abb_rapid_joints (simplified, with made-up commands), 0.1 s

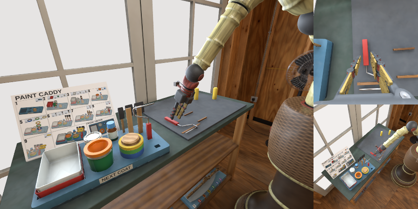R joints -45 44 -3 107 -52 21 -86, 564 425 911, 41 2 -91, -3 -100 -3, 34. Torso joints 264. Base. Camera 46 945 1278, 74 -55 -38, -61 -79 -4
MoveAbsJ [-44.9,44.3,-3.3,107.2,-51.6,20.6,-86.0], v10, fine, tool0;
g_MoveTo 34.2;
Set_torso [264.4];
Set_base [0.0,0.0,0.0];

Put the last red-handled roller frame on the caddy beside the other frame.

MoveAbsJ [-44.8,44.6,-3.4,106.9,-51.8,20.8,-88.3], v30, fine, tool0;
Set_base [0.0,-0.1,0.0];
